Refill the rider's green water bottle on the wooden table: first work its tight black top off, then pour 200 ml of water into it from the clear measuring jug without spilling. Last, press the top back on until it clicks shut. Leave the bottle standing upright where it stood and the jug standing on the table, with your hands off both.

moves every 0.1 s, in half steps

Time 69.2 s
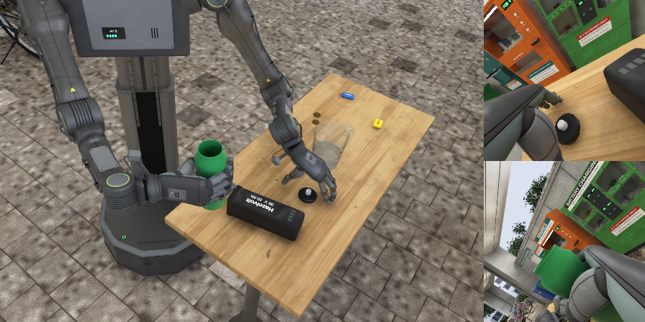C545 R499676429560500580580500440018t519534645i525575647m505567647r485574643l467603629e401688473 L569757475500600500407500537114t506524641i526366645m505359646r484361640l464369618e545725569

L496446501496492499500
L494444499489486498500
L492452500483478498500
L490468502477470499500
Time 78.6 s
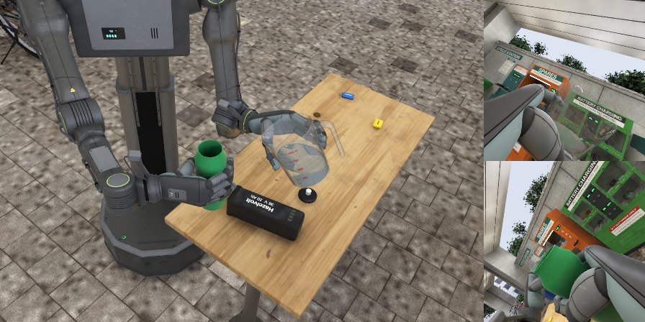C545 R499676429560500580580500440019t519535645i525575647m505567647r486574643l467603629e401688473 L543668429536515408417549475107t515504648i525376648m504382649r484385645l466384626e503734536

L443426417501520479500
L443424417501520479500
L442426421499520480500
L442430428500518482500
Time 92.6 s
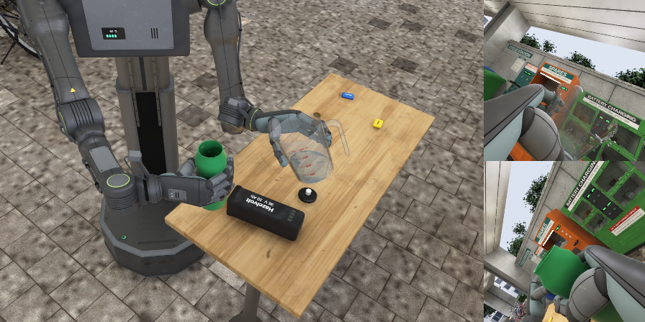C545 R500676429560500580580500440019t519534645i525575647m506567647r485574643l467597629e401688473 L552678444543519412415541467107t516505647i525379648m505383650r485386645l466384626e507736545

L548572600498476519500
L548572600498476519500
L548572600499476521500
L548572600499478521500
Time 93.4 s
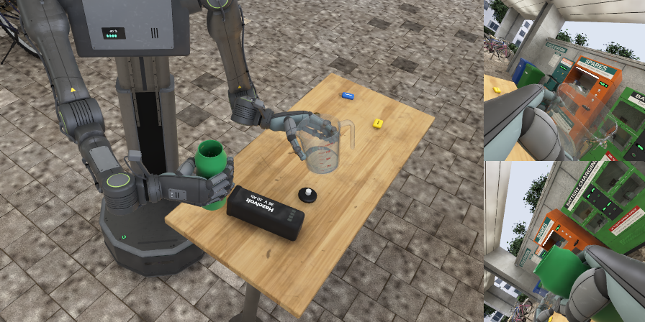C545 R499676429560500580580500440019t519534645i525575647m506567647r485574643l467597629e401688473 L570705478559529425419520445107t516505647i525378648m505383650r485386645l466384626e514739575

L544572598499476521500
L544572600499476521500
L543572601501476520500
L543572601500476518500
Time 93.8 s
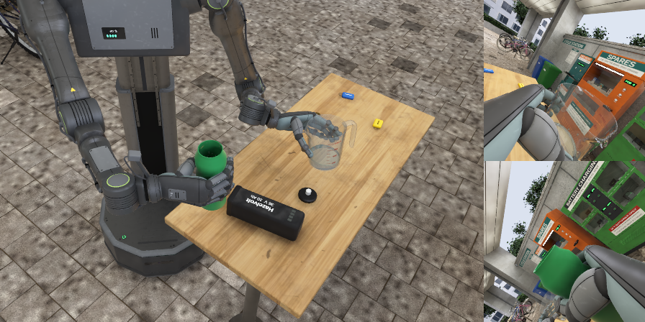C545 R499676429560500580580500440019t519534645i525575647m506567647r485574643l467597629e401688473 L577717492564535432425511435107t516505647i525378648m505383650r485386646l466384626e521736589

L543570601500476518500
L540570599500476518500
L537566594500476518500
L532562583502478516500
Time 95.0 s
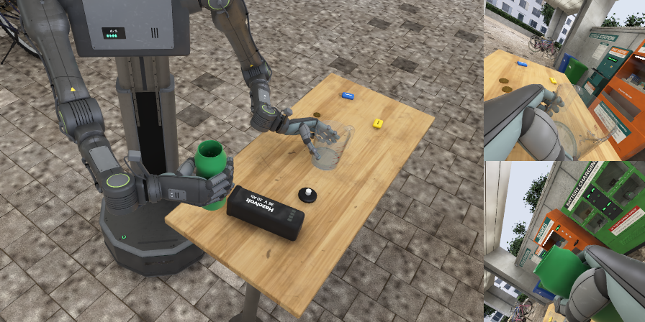C545 R499676429560500580580500440019t519534645i525575647m506567647r485574643l467597629e401688473 L589744518570546446439500420107t516505647i525378648m505383650r485386646l466384626e527730609

hold
hold
hold
Lt494515497i502483494m500483498r499486498l498489494
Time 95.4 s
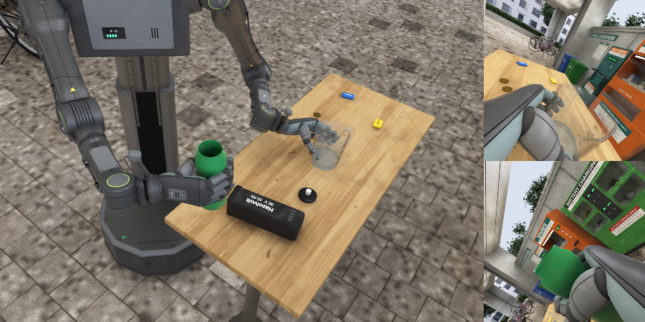C545 R499676429560500580580500440019t519534645i525575647m506567647r485574643l467597629e401688473 L589744518570546446439500420107t516505647i525378648m505382650r485386646l466384626e527730609

Lt494520494i502481492m500480496r499480495l498490494
Lt494518495i503481492m501479496r499480495l498490494
L499500502t497516493i502486492m500484496r499484495l499494496
Lt499508496i500498499m500492499r500492498
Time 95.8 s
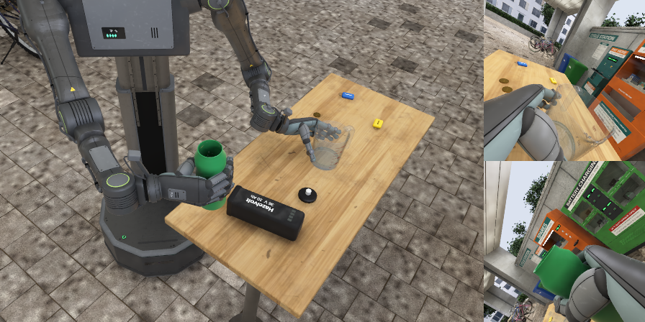C545 R499676429560500580580500440019t519534645i525575647m506567647r485574643l467597629e401688473 L589743518570546446439500420114t509523642i528355639m505360646r484364641l464372619e527730609

Lt501503499i499505503m500498501
Lt501498501i499504502m500502501l500499499
Lt501497502r500501501
hold
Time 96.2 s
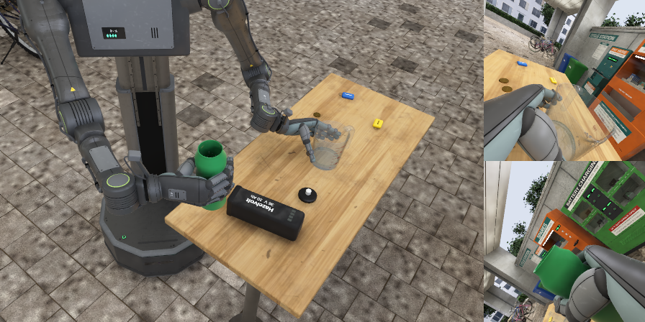C545 R499676429560500580580500440019t519534645i525575647m506567647r485574643l467597629e401688473 L589744518570546446439500420114t510525641i527361642m505358647r484360640l464370618e527730609

hold
hold
hold
L498498500
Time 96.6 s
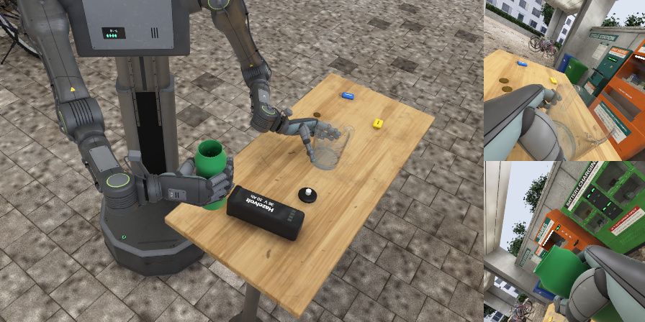C545 R499676429560500580580500440019t519534645i525575647m506567647r485574643l467597629e401688473 L589744518570546446439500420114t511525642i527361642m505358647r484361640l464370617e527730609

hold
hold
L486494510t507485506i498522507m500521502r501517504l503510506
L472488521t507482506i498524507m500524502r501521504l503512508
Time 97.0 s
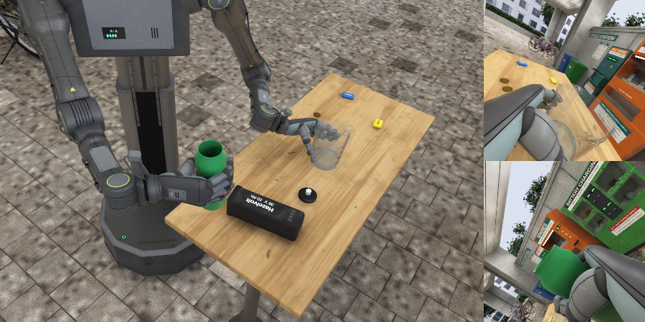C545 R499676429560500580580500440019t519534645i525575647m506567647r485574643l467597629e401688473 L589744518570546446439500420114t512522643i527366644m505363647r484365642l464372619e527730609

L448482541t506481505i498520505m500523501r501521503l503513508
L425476557500500500500t502490503i499506502m500501501r500508501l501506503
L408472563502500501500t501475504i500513503m500501501
L401470559503502503500t503459503i500523504m500505502
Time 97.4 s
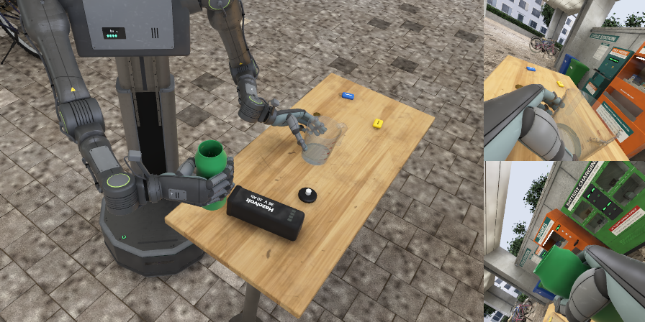C545 R500676429560500580580500440019t519534645i525575647m506567647r485574643l467597629e401688473 L578741526570547447439500421107t516505649i525381649m505380649r485384645l468387627e514732616

L405474531506508509500t504451500i500529503m500511501
L411484497510516514500t504453499i499535503m500510501
L422494457513524520500t505453497i499537502m500512500r500502500l499497499
L429502428518528523500
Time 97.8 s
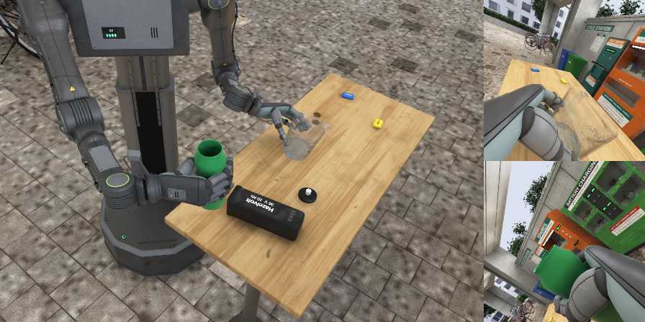C545 R499676429560500580580500440019t519534645i525575647m506567647r485574643l467597629e401687473 L561739526560557444432499427102t514500650i525379649m505382650r485384645l468387627e496735617

L439506410520532522500t506453497
L446508404522534522500
L460508401523536519500
L472508398525538519500
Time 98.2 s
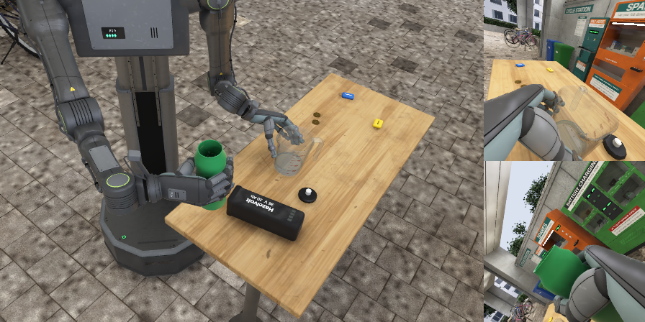C545 R499676429560500580580500440019t519534645i525575647m506567647r485574643l467597629e401687473 L552741509541571443419499441101t517499650i527378648m505384650r485385645l467385626e492740602

L488508396525538517500t503455497i497539502
L500508397526540514500
L512506403528540512500
L520504411529540510500
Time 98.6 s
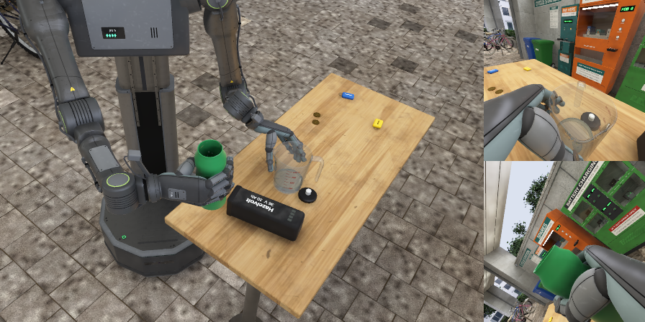C545 R499676429560500580580500440019t519534645i525575647m506567647r485574643l467597629e401687473 L551742492524581447408501461098t519498650i527378648m505386650r485385645l467385626e506741587

L527504422530538507500t500458497m500505500
L531500433530538505500t500460497i498536502
L535500447532538503500t498465499i499527503m501501501
L539500456531538501500t498471499i499524503m501498500
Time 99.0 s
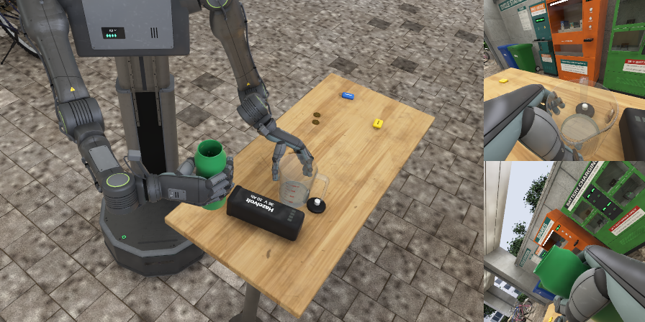C545 R499676429560500580580500440019t519534645i525575647m506567647r485574643l467597629e401687473 L555742482511589456402503480092t519496650i525383649m505390650r485385645l467385626e524736577

L541502464533536498500t498479500i500520503m500497500
L541502472532536496500t499484500m499497499
L538502479532536496500t500484499i499521501m499501499r500501500l500501500
L533498482530536497500t503491498i500507499m500502499r500505500l500503502
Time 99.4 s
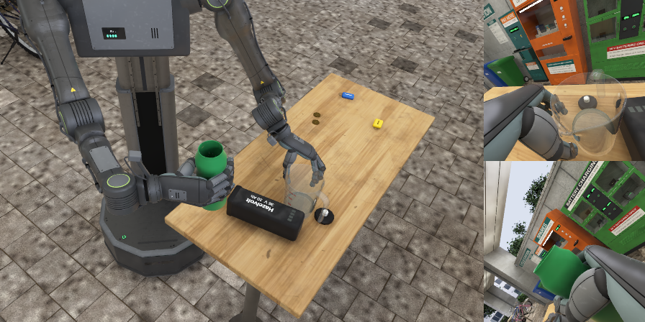C545 R500677429560500580580500440019t519534645i525575647m506567647r485574643l467597629e401688473 L561744477504596472400505503067t516479650i525402652m505387650r485385645l467385627e539729571

L530498487531536499500t502525498i500484498m500499500r500501500l500499500
L528498489531536499500t502531497i501478497m500498500r500499500
L526498490529534499500t501533496i500486498
L525498492526530498500t501519496i500497500
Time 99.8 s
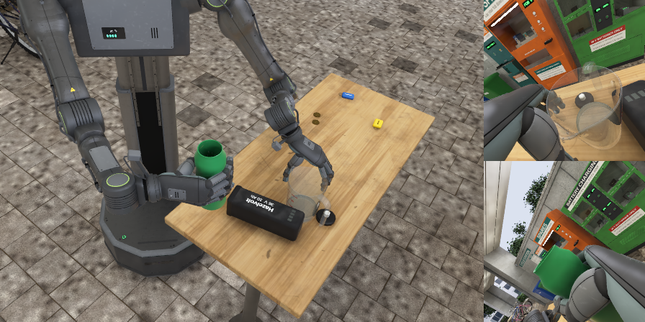C545 R499676429560500580580500440019t519534645i525575647m506567647r485574643l467597629e401688473 L567744475500600491404502527107t518510646i525384649m505387649r485386645l467385626e548723568

L519498493520524499500t501509498i500502501
L512498497516516498500t501502500
L503500497510510500500t501496501i500502500
Lt501493502
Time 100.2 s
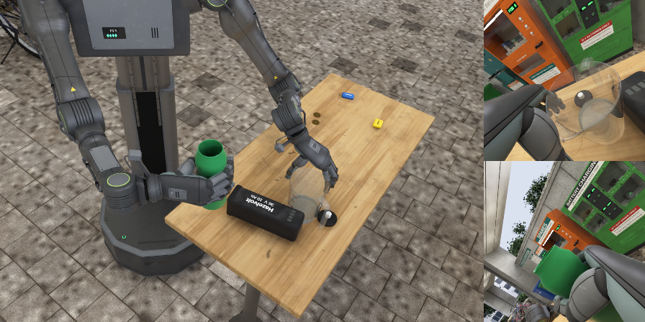C545 R500676429560500580580500440019t519534645i525575647m506567647r485574643l467597629e401688473 L570744475500600499407500536111t518515646i525386649m505386649r485386645l467384626e552719566

Lt500492502
Lt500492501i501501500
Lt500493501
Lt500494501i501500500
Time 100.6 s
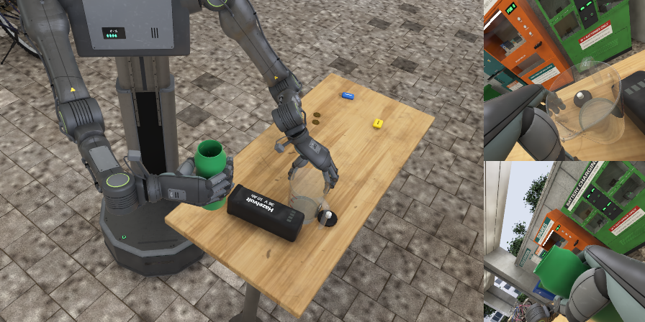C545 R499676429560500580580500440019t519534645i525575647m506567647r485574643l467597629e401688473 L570744474500600499407500537100t518505647i525387649m505386649r485386645l467384626e553719566

Lt500496501
Lt500496501
hold
hold
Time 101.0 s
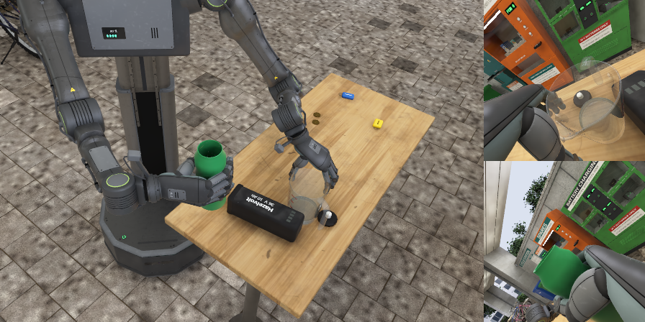C545 R499676429560500580580500440019t519534645i525575647m506567647r485574643l467597629e401688473 L569744474500600500407500537097t518501648i525387649m505386649r485386645l467384626e553719566

L500498508
L502496516500498500500t499500500
L509492531494498501500
L514488542485500506500t499501500
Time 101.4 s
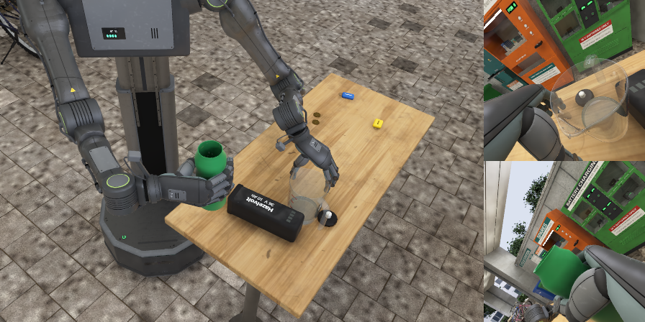C545 R499677428560500580580500440019t519534645i525575647m506567647r485574643l467597629e401688473 L571744477499600498407500537096t518500648i526387649m505386649r485386645l467384626e554718568

L516486552474500510500t500502500
L516486552466502514500
L512486542461502516500
L508488527459502518500
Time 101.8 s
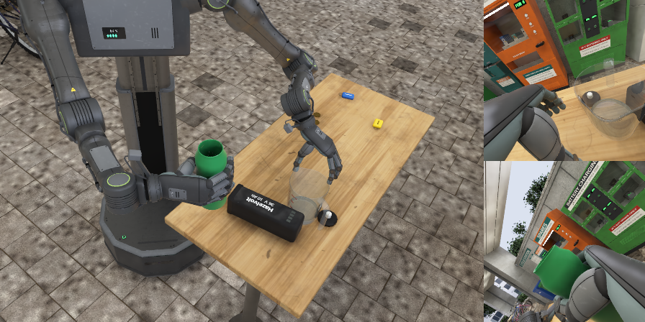C545 R500676429560500580580500440019t519534645i525575647m506567647r485574643l467597629e401688473 L574742484492597479407500538098t518502648i526387649m505386649r485386645l467384626e565707587

L503488512459502518500
L500490502457502518500
L500490498457502518500
L500490498457500518500
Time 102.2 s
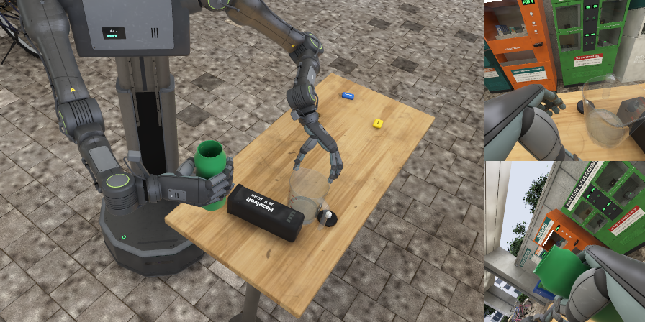C545 R499676429560500580580500440019t519534645i525575647m506567647r485574643l467597629e401688473 L574740483481588456408499539098t518502648i526387649m505386649r485386645l467384626e571697602

L500490500457500518500
L500492498457500518500
L500492498457502516500
L501494496459502516500
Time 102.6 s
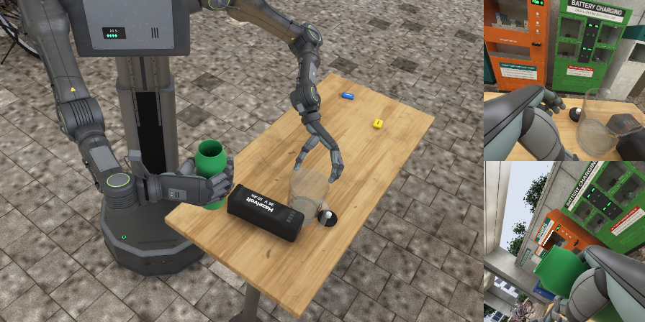C545 R499676429560500580580500440019t519534645i525575647m506567647r485574643l467597629e401688473 L574738481472572436408499540098t518502648i526387649m505386649r485386645l467384626e570693611

L499494496459502516500
L499494496462500515500
L498494499468500514500
L498496500478500509500
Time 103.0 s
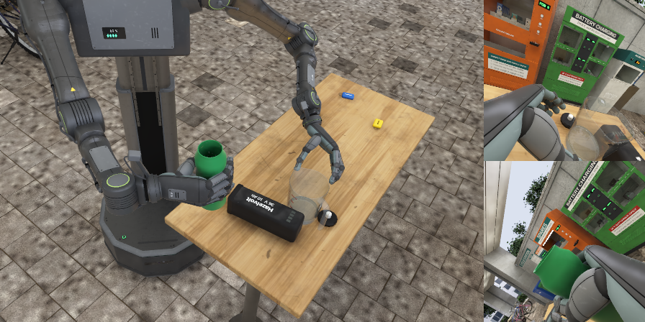C545 R499676429560500580580500440019t519534645i525575647m506567647r485574643l467597629e401688473 L574737479466554423409500541098t518502648i526387649m505386649r485386645l467384626e567695616

L498496500487500505500
hold
Rm500492497r501496499l501499500
L497498503
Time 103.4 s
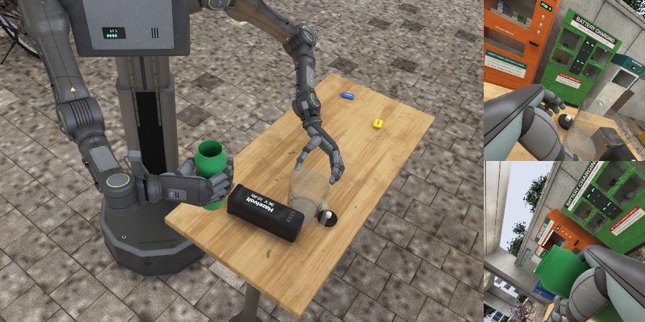C545 R499676429560500580580500440019t519534645i525575647m505567647r485574643l468597629e401688473 L574736479465551421409500541098t518502648i526387649m505386649r485386645l467384626e565697617

hold
hold
hold
Lt498511498i499501501m500490500r500491500l500493497
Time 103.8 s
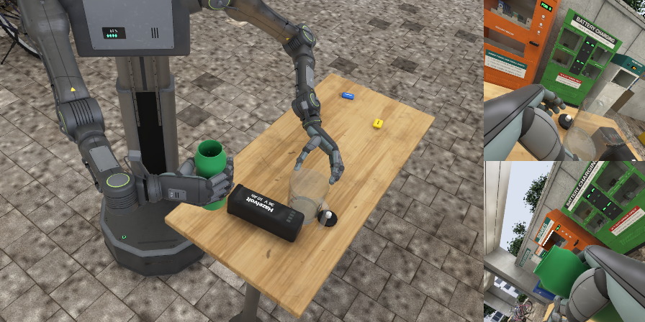C545 R499676429560500580580500440019t518534645i525575647m505567647r485574643l468597629e401688473 L573737479465551421409500541098t518502648i526387649m505386649r485386645l467384626e565697617

Lt497522494i500485497m500480497r499483496l497488494
Lt497520494i501484496m500481497r499483496
Li501484496m500486498r499486496l498492495
L499496502i501490496m500492499l498494496
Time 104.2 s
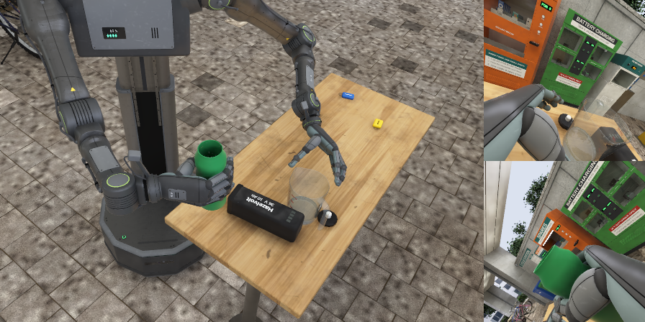C545 R499676429560500580580500440019t518534645i525575647m505567647r485574643l468597629e401688473 L573737479465551421409500541114t515523643i526371646m505365647r484367641l465375621e565697617

Li500492497m500493500r500494499l499495497
Li500495498
hold
hold
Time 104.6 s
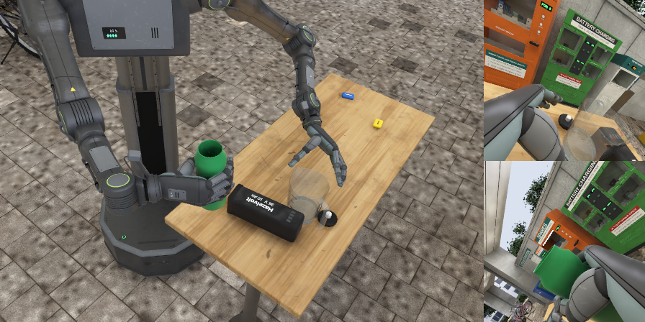C545 R499676429560500580580500440019t518534645i525575647m505567647r485574643l468597629e401688473 L574737479465551421409500541114t514525642i526364644m505358647r484361640l464370618e565697617

L492500492
L487506479
L478512458
L472516443498500500500
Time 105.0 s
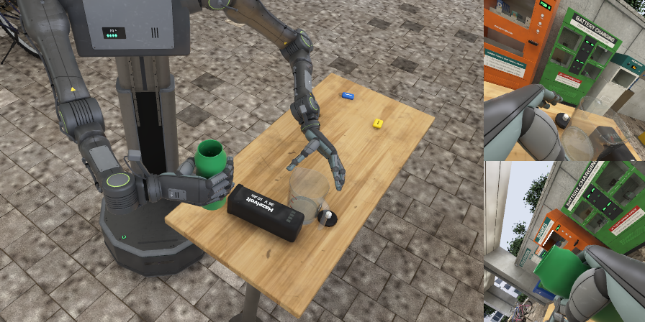C545 R499676429560500580580500440019t518534645i525575647m505567647r485574643l468597629e401688473 L572738475465551421409500541114t514525642i526364644m505358647r484361640l464370618e563701614

L469516438
L469516440
L473512447
L475506457
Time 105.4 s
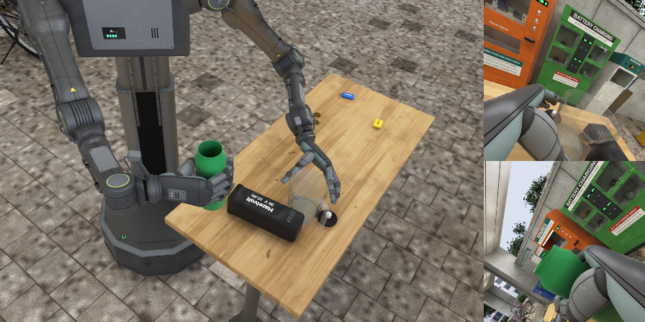C545 R499676429560500580580500440019t518534645i525575647m505567647r485574643l468597629e401688473 L567741465465550421409500541114t514525642i526364644m505358647r484361640l464370618e556712604

L482502467
L486500477
Rt503537487l499499500 L491498488
hold
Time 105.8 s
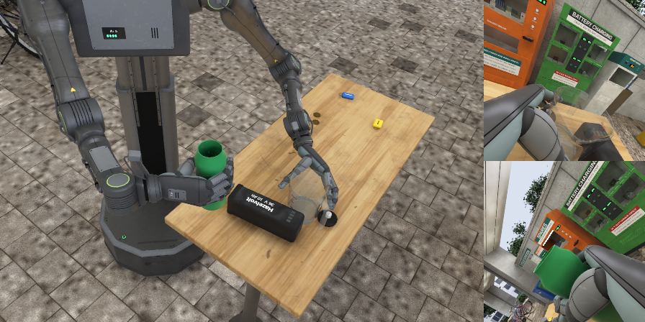C545 R499676429560500580580500440019t519534645i525575647m505567647r485574643l467597629e401688473 L565742460465550421409500541114t514525642i526364644m505358647r484361640l464370618e554716599

hold
Rl500498500
hold
hold
